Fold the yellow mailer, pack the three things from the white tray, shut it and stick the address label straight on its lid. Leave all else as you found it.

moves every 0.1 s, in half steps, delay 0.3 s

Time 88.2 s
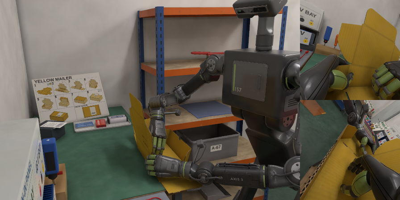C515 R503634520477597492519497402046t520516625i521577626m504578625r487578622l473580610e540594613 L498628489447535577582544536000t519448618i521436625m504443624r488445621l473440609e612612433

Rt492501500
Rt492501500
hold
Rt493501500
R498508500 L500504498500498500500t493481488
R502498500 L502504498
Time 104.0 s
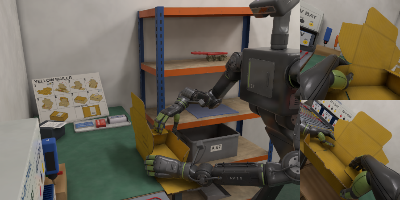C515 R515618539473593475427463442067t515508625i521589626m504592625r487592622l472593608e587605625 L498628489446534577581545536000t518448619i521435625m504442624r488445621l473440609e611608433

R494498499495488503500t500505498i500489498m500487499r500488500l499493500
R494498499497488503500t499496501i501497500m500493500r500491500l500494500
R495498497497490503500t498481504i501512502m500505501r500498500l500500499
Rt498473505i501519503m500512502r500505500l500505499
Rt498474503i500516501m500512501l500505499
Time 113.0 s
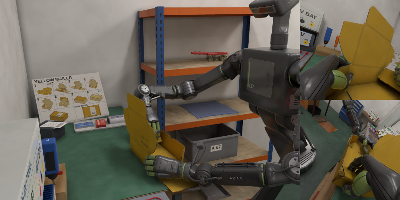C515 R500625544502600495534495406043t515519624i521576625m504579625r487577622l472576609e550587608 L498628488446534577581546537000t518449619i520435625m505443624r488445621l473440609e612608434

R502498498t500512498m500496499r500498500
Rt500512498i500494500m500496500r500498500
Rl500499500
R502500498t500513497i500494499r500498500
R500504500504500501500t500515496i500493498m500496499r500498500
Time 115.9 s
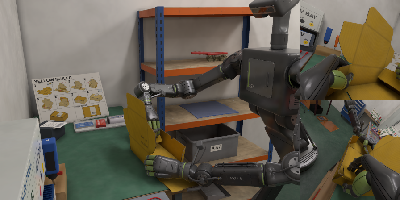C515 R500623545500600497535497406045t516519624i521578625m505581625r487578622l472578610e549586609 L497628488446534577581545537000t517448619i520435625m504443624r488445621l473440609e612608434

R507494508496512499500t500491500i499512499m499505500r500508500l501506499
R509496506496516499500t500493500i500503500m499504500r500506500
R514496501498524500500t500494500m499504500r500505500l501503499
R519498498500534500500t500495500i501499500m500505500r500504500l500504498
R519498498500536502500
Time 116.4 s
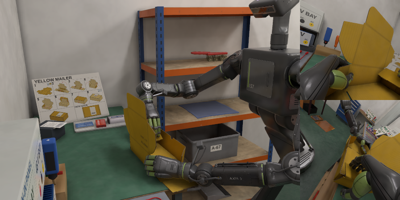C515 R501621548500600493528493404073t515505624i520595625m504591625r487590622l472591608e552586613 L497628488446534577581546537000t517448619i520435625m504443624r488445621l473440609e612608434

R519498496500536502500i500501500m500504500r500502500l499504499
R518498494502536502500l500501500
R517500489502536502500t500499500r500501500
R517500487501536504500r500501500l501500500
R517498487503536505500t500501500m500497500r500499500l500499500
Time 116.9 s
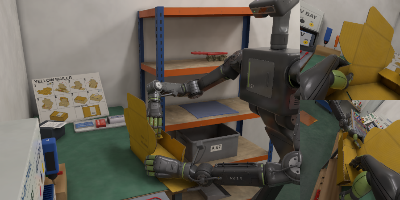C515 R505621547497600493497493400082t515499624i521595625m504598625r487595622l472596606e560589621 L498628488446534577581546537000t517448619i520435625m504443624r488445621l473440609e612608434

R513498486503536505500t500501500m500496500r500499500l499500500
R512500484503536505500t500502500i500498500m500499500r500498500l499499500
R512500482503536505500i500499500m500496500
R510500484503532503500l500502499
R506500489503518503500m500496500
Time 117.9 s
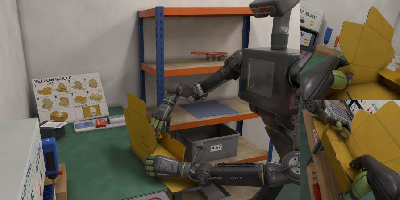C515 R510621541488599501446494416078t515500624i521594625m504594625r487594622l473592608e567594624 L498628488446534577581546537000t517448619i520435625m504443624r488445621l473440609e611608434

R498500500500492502500t500511501i500493501m500497500r500494500l499498501
R498498500500490502500t501525500i500487501m500494500
R497498497500490500500t501528498i500486500m500493500r500496500l500499500
R497500497500490500500t502535492i500481498m500488499r500496500l500498500
R497500497500488500500t502527491i500482497m500485498r500490500l500491500
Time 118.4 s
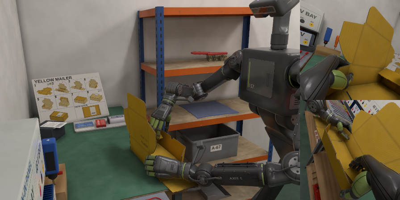C515 R509621541487599500450494414069t515507625i521589626m504592625r487590622l472590609e567593624 L498628488446534577581546537000t517448619i520435625m504443624r488445621l473440609e611608434

R497498497502488502500t501516494i500485497m500484498r500486500l500487500
R495498497502486502500t499504499i500493499r500486500l500488500
R495498497500486502500t498494502i500502500m500496500r500493500
R495498497500486500500t498484504i500509502m500502501r500499500l500500501
R495500497502486500500t498479504i500513502m500506502r500504500l500504500
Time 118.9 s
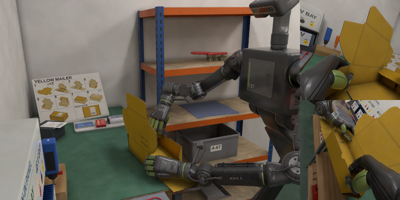C515 R508622541487599499460494409013t518541619i521564623m504574624r487577622l472579609e565592624 L498628488446534577581546537000t517449619i520435625m504443624r488445621l473440609e611608434

R495500497502488502500t498480504m500506502r500505500
Rt498485502
R502498500500498500500t499495500m500503500
Rm500502500
Rt500502500
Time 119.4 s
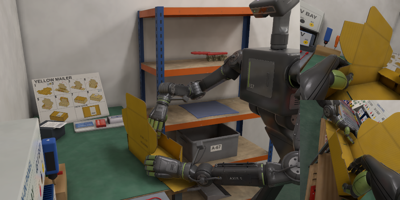C515 R506622540486599498471494404042t515518624i521576625m504576625r487577622l472579609e563591623 L497628488446534577581546537000t517449619i520435625m504443624r488445621l473440609e612608434

hold
hold
R498502498
R496504499m500500501 Lt492483489i500521491m501508496
R498504500 L502500500500502498500t490487492i500518493m501507497
L502500500503502495500t494492496i500513496m501505498
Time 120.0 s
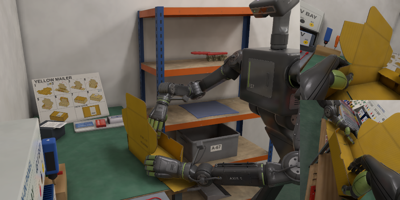C515 R506622540486599498472494404046t515516625i521576625m504578625r487578622l472579609e563591623 L497628488446534577581546537000t517449619i520435625m504443624r488445621l473440609e612608434

Rt499502499m500499500 L502500500504500493500t497497499i500505499m500502499
L502498502503500495500t500501500i500499500m499499500r500499500l500499500
L502498502503502495500t500503500i500497500m499497500r500496500l500496500
L500498500503502495500t499500500i500500499m500500499r500499500l500499500
Rt499503500 L500496500503500495500t499502500i500499500m500499500r500497500l500497500
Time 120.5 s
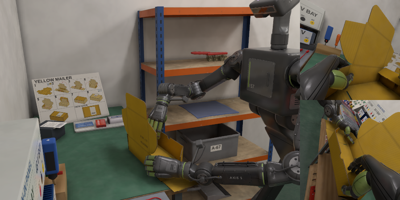C515 R506622540486599498472494404047t515515624i521576625m504578626r487578622l472579609e563591622 L498628488447535577583542538000t518450619i520434625m504441624r488445621l473440609e612608433

L503492497502500492500t499509501i500495500m500494500r500492500l500492500
L507488487500504482500t498519503i500492500m500492501r500489501l500491500
Rt499503500m500499500 L510486473496508471500t498519504
L513486468495508466500t499516503i500498500m500495501r500493501l500495500
Rm500498500 L517486467495508466500t499513502i501499500m500494500r500493500l500494500
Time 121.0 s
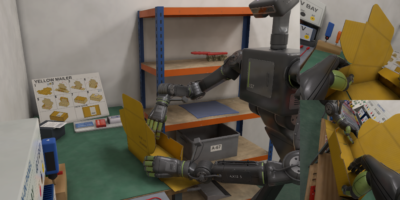C515 R506622540486599498472494404046t515516624i521576625m504578626r487578622l472579609e563591622 L498628488451537579586534538008t517455620i520430625m504437624r488438621l472434609e611607432

L522488472494506470500t500510501i501501500m500494500r500494500l500494500
L524488475494502478500t500509501i500499500m500494500r500494500l500494500
R502498500 L527490479493498484500t500507500i500496500m500494500r500494500l500494500
Rm499498499 L527490481493498486500t500506500m500494500r500495500l500495500
Rt500502500 L526490483493498486500t500507500i500493500m500493500r500493500l500494500
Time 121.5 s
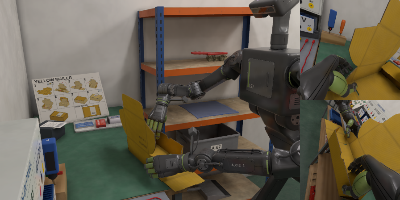C515 R506622540486599498472494404045t515517624i521576625m504577626r487578622l472579609e563591622 L502626480469552579595509531038t515479624i521425625m504427625r488426622l472424609e608591417

L524490483492498488500
Rm500499500 L523492487494498490500t500508500i500493500m500493500r500493500l500493500
L520492492495498493500t500505500i500496500m500496500r500496500l500496500
L515494497495498495500t500508500i500493500m500493500r500493500l501495500
L514496501497498497500t500504500i500496500m500496500r500496500l501500500
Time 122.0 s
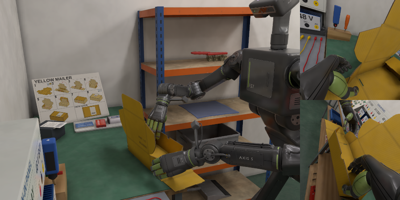C515 R506622540486599498472494404044t515517624i521576625m503576625r487578622l472579609e563591622 L509624474474561575594499533055t515488624i521418625m504418625r488417622l472416609e613588412

Rt500501500m501500500 L514498501496498499500t500508500i500492500m500492500r500492500l501495499
L512496503496498499500t500505500i500495500m500495500r500495500l500495498
L510496502496496499500t500509500i500492500m500492500r500492500l499491496
L511498505t500505500r500495500l499494498
Rm500500501 L511498505497498497500t500508500i500495501m501492500r500492500l499493497
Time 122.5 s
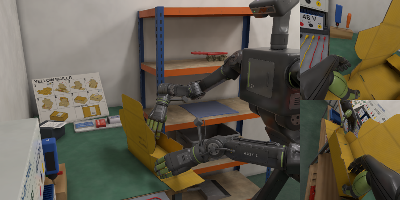C515 R506622540486599498472494404044t515517624i521576625m504576625r487578622l472579609e563591622 L513623474475565572593497536074t515498624i521409625m504409625r488408622l473409608e616587410

Rt500501500 L512496503497498497500i500495500l500496498
Rt500500499 L511498505496498499500t500507499i500493499m500492500r500492500l500495497
Rt500500499m500501500 L511498505496498499500t500505499i500494498m500494500l500496498
Rt500499500 L511498505496498499500t500507497i500492497m500492498r500493498l500493496
Rt500500501 L512498503496498499500t500503499i500497499m500497499r500497499l500497498
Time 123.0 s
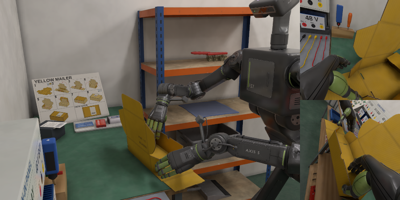C515 R506622540486599498472494404044t515517624i521576625m504576626r487578622l472579609e563591622 L516623474474567569592496538094t515508624i521399626m504399625r487398622l472400604e617589411

L511498505496498499500t500507496i500488494m500493496r500492495l501494496
L509498506498496500500t500503499i500495497m500497499r500497498l500497498
L505498513498496500500t500510495i500491494m500491495r500492494l500492494
L502500519498496500500t500502499i500498498m500499500r500499500l500499499
L499500524498494500500t500507496i500490493m500491494r500491494l500494495
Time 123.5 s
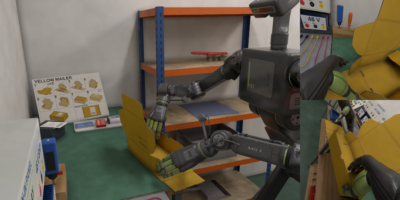C515 R506622540486599498472494404045t515517625i521576625m504577625r487578622l472579609e563591622 L518624475473570566591497541096t515517621i521390623m504389623r487389619l472391599e618590411

Rt500500499m499501500 L498502530500494500500t500503498i500499499m500501500r500500501l500500499
L495502534500494500500t501508495i500489492m500490492r500492494l499492493
L493502531500492500500t499508494r500493494l499493493
L496500518m500492494
L501500506t499504496e496500501
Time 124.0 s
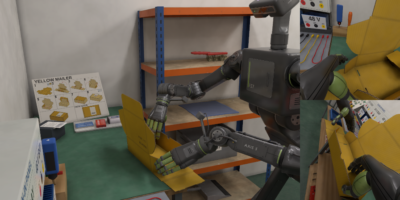C515 R506622540486599498472494404045t515517624i521576625m504577625r487578622l472579609e563591622 L518624482470571564589497545096t515524617i521383618m504382619r487382615l472386595e617595415

Lt501501498i500499499
hold
Rm501500500
hold
hold
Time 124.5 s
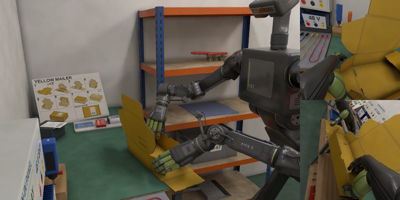C515 R506622540486599498472494404045t515517624i521576625m503578625r487578622l472579609e563591622 L517625485468571563588497548096t515532611i521375611m504374612r487374609l471380589e615597419

L503498503
Rm500499501
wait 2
Rm500499500 L496498509500498502500
L492498519
L493498523500496500500
L493498523
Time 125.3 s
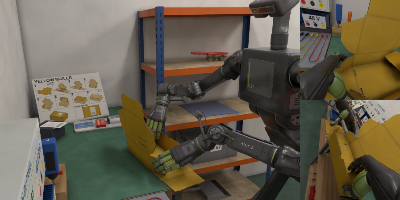C515 R506622540486599498472494404045t515517624i521576625m504577626r487578622l472579609e563591622 L517625486468571563588497548096t515532611i521375611m504374612r487374609l471380589e615597419

Rm500499499 L491500523500496500500
L491500521
L497500514500498502500
hold
L502498500500500500500
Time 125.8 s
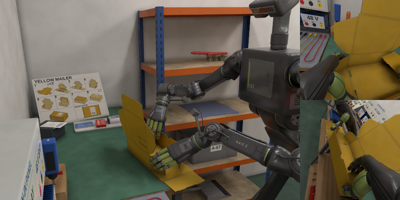C515 R506622540486599498472494404045t515517624i521576625m504577626r487578622l472579609e563591622 L514625491466571562586497550096t515532611i521375611m504374612r487374609l471380589e611601424

Rm500501500 Lt500501500
hold
Rr500499500
R502500502
R502502502t500497500i500504500m500504500r500503500l500504500
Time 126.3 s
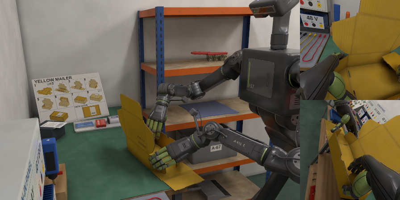C515 R506622540486599498472494404045t515517624i521576625m504577625r487578622l472579609e563591622 L513625493465571561586498551096t515532611i521374611m504374612r487374609l471380589e610602426

R501502504500502498500r500504500 Lt500499500
R503500505500506498500t500494500i500506500m500506500r500507500l500506500
R505498505502508498500t500495500i500505500r500508500
R505498505502508498500t500494500i500505500m500504500r500508500l500504500
R503498505500508498500t500494500i500505500m500505500r500509499l501503500
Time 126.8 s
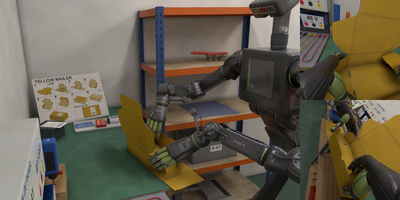C515 R506623541486599498471494405051t515514624i521580625m504580625r488580622l472583609e563591623 L513625493465571562586498551096t515533610i521374611m504374612r487374609l471380589e610602426

R503498505500508498500i500504500l500504500
R503498505t500494500i500506500m500506500r500508499l501504499
R503498507m500505500r500503500l500504499
R502496511500490498500t500493500i500507500m500509500r500503501l500506498 Lt501500501
R499496514500480498500t500496500i500504500r500500501
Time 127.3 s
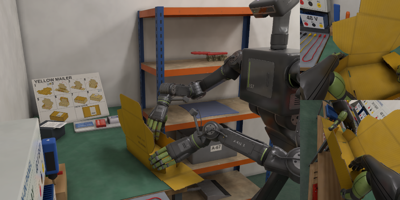C515 R506623542488599500464496407066t515506624i521587625m504587625r488592621l472590609e564591624 L513625493465571562586498551096t515532610i521374611m504374612r487374609l471380589e610602426

R493498515500472498500t500496500i500504500m500507500r500501501l500504498
R489498514499466496500m500501500 Lt500500499
R487498514499464496500
R487498512499464496500m500498500r500499500
R488498510499464496500
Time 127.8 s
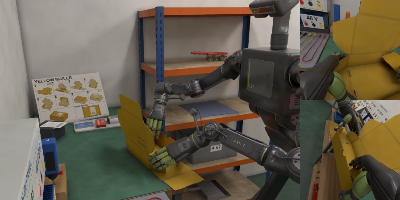C515 R505623546489599498480496402082t515499624i521595625m504598625r488597621l473594607e563589625 L513625493465571562586498551096t515532611i521374611m504374612r487374609l471380589e610602426

R486498509499464496500m500497501r500499500
R484498507499464496500
R484498507501464496500m500497501
R485498505501464496500
R483498502501464496500m499497500
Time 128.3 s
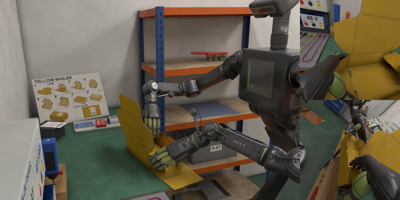C515 R501622549495600494515495401083t515498624i521595625m504597625r488596622l473593608e557587620 L513625493465571561586498551096t515532610i521374611m504374612r487374609l471380589e610602426

R483498502500464498500
R485498501502466498500
R492498500502480498500m500498500
hold
hold
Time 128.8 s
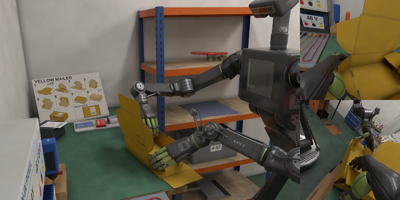C515 R496622549501600493547493412082t515498624i521595625m503596625r488596622l473593608e547583608 L513625493465571561586498551096t515532610i521374611m504374612r487374609l471380589e610602426

hold
R502498500m501499500 L500500508500498500500t500502498i500498498m500498498r500497498l499497496
L499502514500496500500t500504496i500496496m500495496r500495496l499496495
L499502516500496500500m500496496
L499502516500496500500
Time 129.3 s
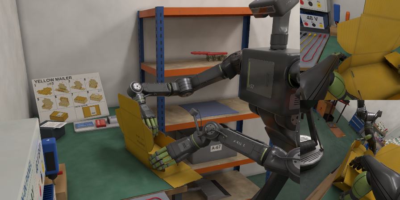C515 R496622549502600494552494415082t515498624i521595625m503595625r488596622l473593608e545581604 L513625493465571561586498551096t515532610i521374611m504374612r487374609l471380589e610602426

Rm500501500l499502499 Lt500501499l499497496
Rt500500501l499503499 L502500502
hold
Rt500503501i500498500m500499500r500498500l499503499 Lt500501500
Rt500507501r500494500l500497501
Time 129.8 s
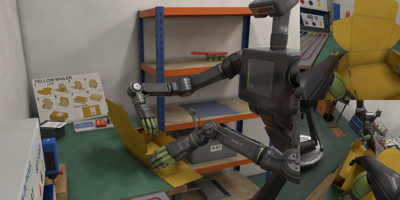C515 R495622550502600494552494415082t515497624i521595625m504595625r488596622l473593608e545581604 L512626497463571560584498554096t515536606i521370606m504370608r487369605l470377586e609604430

Rt501516501i500494501m500497500 Li500501501
Rt501523500i500490501m500495500
Rt502532498i500485501m500492500 L502498500t501499500
R502498498t501527498i500489500 Lt500499500i500502502
Rt500524497i500492499m500493499r500495500l500492503
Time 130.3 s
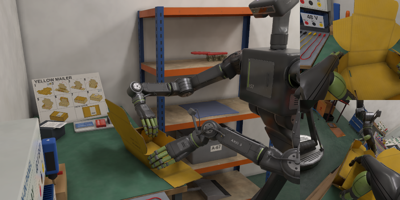C515 R495622550502600494552494415074t515503625i521591626m504593625r488591622l473593608e545581604 L512626497463571560584498554096t514537606i521369606m504370608r487369605l470377586e609604430

Rt499517498i500498499m500498499l500493502 Lt500499500
R500496498t498512499i500502500l500494502 Li501502502
Rt497508499i500506500m500503500l501496501 Lt501499500i501503502
Rt496504500m500503501l501497501
Rt496502500m500503501 Lt501500501
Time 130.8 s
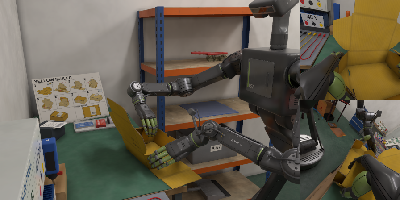C515 R495622550501600494553494415059t517509625i521582625m504584625r488586622l472592608e545581604 L512626497463571560584498554096t514537606i521369607m504370608r487369605l470377586e609604430

R502496498500500500500t497507500i500498500m500501500 Lt502500501
Rt499515499i500495500m500498499l500496501
Rt500525497i500490500m500495499
Rt500526497i500491500
Rt500525497i500491499m500493500r500496500l500496501
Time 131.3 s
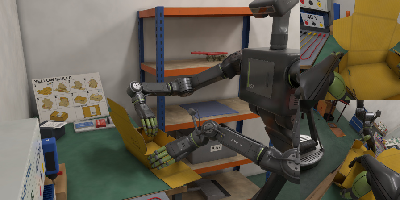C515 R495622550502600494553494415065t516507625i521586625m504588625r488586622l473591608e545581604 L512626497463571560584498554096t515536606i521370607m504370608r487369605l470377585e609604430

Rt499518499i500496500m500497501r500494500
Rt499513499i500500501m500499500
Rt498510500i500504501m500502501
Rt498508500m500503500l501498501
Rt498506500
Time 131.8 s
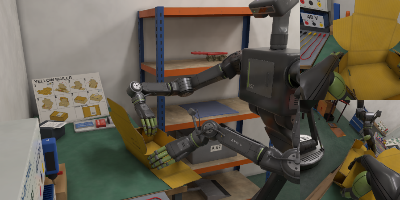C515 R495622550501600494553494415056t517509624i521580625m504581625r488581622l472589609e545581604 L512626497463571560584498554096t515536606i521370607m504370608r487369605l470377585e609604430

Rt498505500 Lt500500499
Ri500501500l501498501
Rt498509500i500499500
Rt499511500i500498500m500499500l500498501 Li500503501
Rt499514500i500496500l500498501 Lt500500501
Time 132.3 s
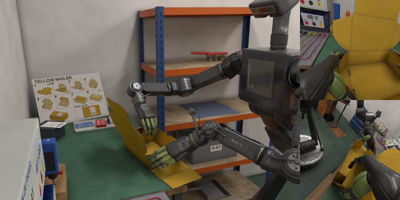C515 R495622550501600494553494415062t516506624i521584626m504584625r488580622l472590609e545581604 L512626497463571560584498554096t516536606i521370607m504370608r487369605l470377585e609604430

R499496506t499515499m500498500l500499500
R492492517t499514500m500499500l501499500
R488486526t498511500i500501500 Li501501501
R486482528t497507500m500501500
R489468522t496505500i500502500m500502500l501498501
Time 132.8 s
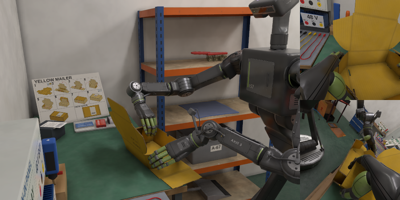C515 R495622551502600494553494415059t518507624i521581626m504582625r488580622l471593608e544581604 L512626497463571561584498554096t515537606i521371607m504370608r487369605l470376585e609604430

R495444513t495504500
R498428508i500502500 Li500499500
R499426506t497504500l501500500
R494434517t498506500i500498500
R485448533t498510500i500495500m500499500
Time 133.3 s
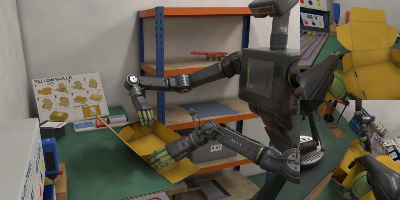C515 R491612557502600494553494415061t517507625i521584626m504584625r488580622l472592608e543576605 L512626497464571561584498554096t515537606i522372608m504370608r487369605l470376585e609604430

R483466533t498512500 Li499500500
R492484517t499510500l500499500
R502494502t499506500i501500500
Rt498504500i501502500m500501500
Rt497504499l500499500
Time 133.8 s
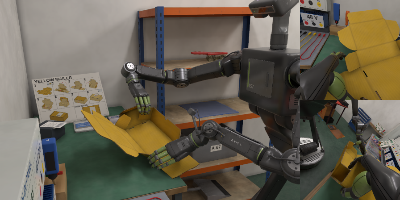C515 R488599563502600494552494415058t516509625i521582626m504583625r488580622l472593608e540569606 L512626497464571560584498554096t515537606i521371607m504370608r487369605l470376585e609604430

Rt497503499i500502500
Rt497505500i500499500
Rt499503500i499500500l500503499
Ri500499500r500503500l500503499
Rt500497500i500501500r500505500l500498500
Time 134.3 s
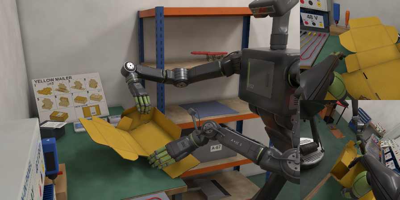C515 R488599563502600494552494415059t516509624i521584626m504584625r488580622l472588610e540568606 L512626497464571560584498554096t515537606i521371607m504370608r487369605l470376585e609604430

Rl500499500
R503492495t500498500r500502500
R505472479499502504500l499503499e498488502
R509458457496506507500t500501500r500497500l499500499e498482510
R520472435495514511500t501508500i500496500m500498500l499500499e505504513
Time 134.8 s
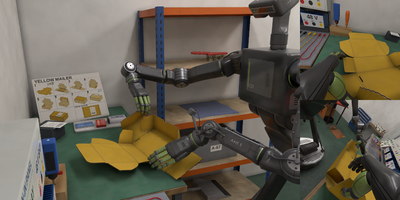C515 R488599563502600494552494415059t515510624i521584626m504584625r488584622l473584611e540568606 L512626497464571560584498554096t515537606i521371607m504370608r487369605l470376585e609604430

R528492418495518515500t500505500m500495500r500495500l499503498e514526513
R529504412492520519500t500499500i500495500l499505498
R527510414492518519500t500505500m500498500r500496500l499499498
R524530425493516515500t501518497i500491499m500496499
R521552443494512511500t500507500i500497500m500498500
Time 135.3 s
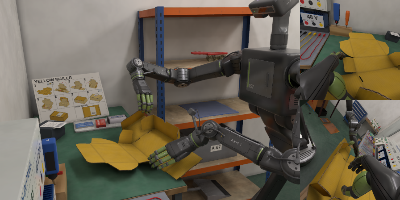C515 R491593547491599491544496410051t515515624i521581626m504581625r488581622l473581611e541569609 L512626497464571560584498554096t515537606i521371607m504370608r487369605l470376585e609605430

R515568468496506507500t501514497i500491498m500493499
R511576488t499491501i500503500m500500501
R507582497
R506580499
R506572499
